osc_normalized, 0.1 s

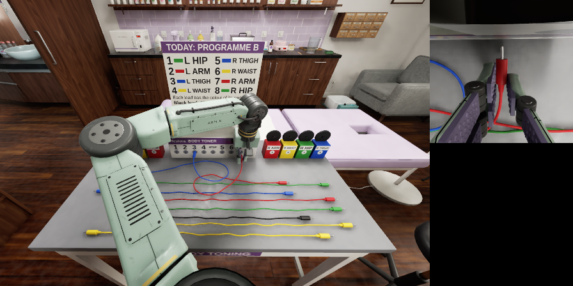R 712 -111 55, 17 -1 -99, -2 -100 0, 12. Base. Head 0 39. Camera 242 0 512, 78 0 -63, 0 -100 0

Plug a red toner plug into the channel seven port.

[0.012, -0.001, -0.001, 0.000, 0.000, 0.000, 1.00, 0.000, 0.000, 0.000, 0.000, 0.000]
